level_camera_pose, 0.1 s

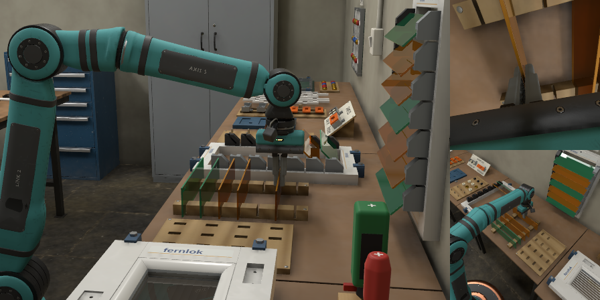R 127 421 1288, 0 100 0, -99 0 15, 4. Base. Camera 483, 0 26 97, 100 1 0
R532605572500600500401500515004 B500500500

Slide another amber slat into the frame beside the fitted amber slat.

R532598572500600500401500515000
